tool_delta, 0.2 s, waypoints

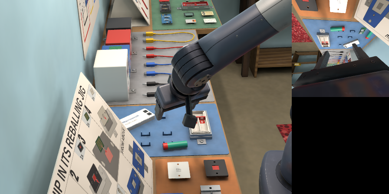R 50 559 871, -13 82 57, -93 9 -35, 77. Camera 695, -2 51 86, 100 4 0

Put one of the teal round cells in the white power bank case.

R537517553500534524500
